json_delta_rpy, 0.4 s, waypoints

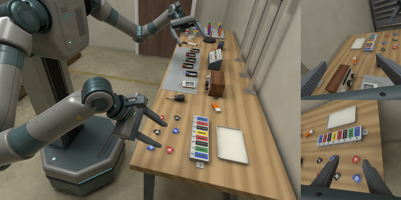R 607 -352 833, 55 37 -75, -7 -87 -48, 61. L 656 205 974, 50 -79 -35, -87 -45 -21, 128. Camera 669 -778 1284, -18 79 -59, 97 24 3

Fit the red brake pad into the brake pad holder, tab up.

{"right": {"position": {"x": 22.5, "y": 19.8, "z": -38.9}, "rotation": {"roll": -23.7, "pitch": -2.3, "yaw": 20.2}}, "left": {"position": {"x": -0.1, "y": 0.1, "z": 0.0}, "rotation": {"roll": 0.0, "pitch": -0.1, "yaw": 0.0}}}
